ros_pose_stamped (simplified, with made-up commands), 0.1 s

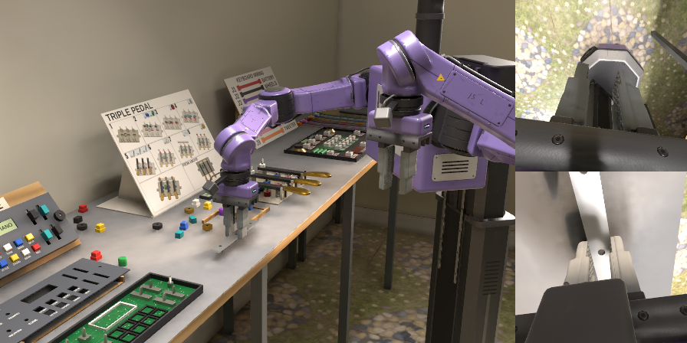R 522 51 34, 0 0 -100, -80 60 0, 21. L 309 442 264, 0 0 -100, 61 -79 0, 27. Base. Camera 736 1379 597, -19 -94 -30, -98 20 0
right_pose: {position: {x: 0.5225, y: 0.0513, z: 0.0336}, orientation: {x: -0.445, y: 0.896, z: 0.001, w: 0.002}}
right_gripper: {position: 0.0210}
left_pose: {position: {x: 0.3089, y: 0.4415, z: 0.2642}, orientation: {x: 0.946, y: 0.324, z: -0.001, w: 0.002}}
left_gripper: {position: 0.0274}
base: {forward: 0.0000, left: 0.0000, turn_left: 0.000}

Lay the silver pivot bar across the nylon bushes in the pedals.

right_pose: {position: {x: 0.5174, y: 0.0347, z: 0.0767}, orientation: {x: -0.445, y: 0.896, z: 0.001, w: 0.001}}
right_gripper: {position: 0.0001}
left_pose: {position: {x: 0.3085, y: 0.4415, z: 0.2644}, orientation: {x: 0.946, y: 0.324, z: -0.001, w: 0.002}}
